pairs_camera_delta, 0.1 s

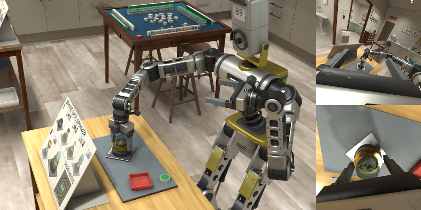R -161 172 1904, -3 87 49, 78 33 -54, 85. L 201 -50 1496, -88 -20 44, 47 -54 70, 110. Base. Camera 1155, 3 -87 -49

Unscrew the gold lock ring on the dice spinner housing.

R: position x=+0 y=+0 z=+1 rotation rx=+0.0 ry=+0.9 rz=+0.5 grip=+5 | L: position x=+0 y=+0 z=+0 | base forward=+0 left=+0 turn_left=+0.0
